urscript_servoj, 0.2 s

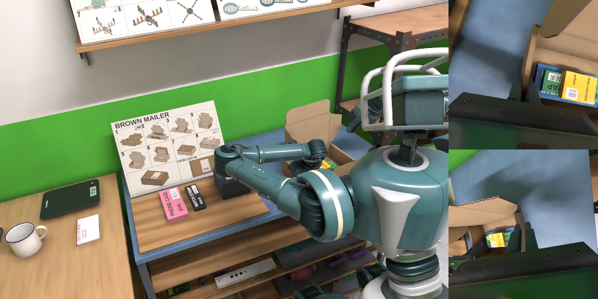R joints 95 60 -81 115 89 -72 54, 484 -187 923, 39 32 -87, 11 -95 -30, 9. L joints 92 31 -97 129 -122 92 -75, 409 87 820, 49 6 -87, 12 -99 0, 9. Torso joints 252. Base. Camera -502 587 1630, 81 -20 -54, -29 -95 -8
servoj([1.6543, 1.0403, -1.4168, 2.0021, 1.5552, -1.2564, 0.9392]) # right
rq_move(235) # right
servoj([1.6019, 0.5473, -1.7006, 2.2444, -2.1242, 1.5981, -1.3041]) # left
rq_move(234) # left
set_torso([0.252])
set_base([0.000, 0.000, 0.0000])

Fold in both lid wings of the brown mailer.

servoj([1.6418, 1.0386, -1.3873, 1.8936, 1.6412, -1.2434, 0.8391]) # right
rq_move(255) # right
servoj([1.5915, 0.5458, -1.7140, 2.2421, -2.1419, 1.5913, -1.2978]) # left
rq_move(255) # left
set_base([0.000, 0.000, -0.0001])
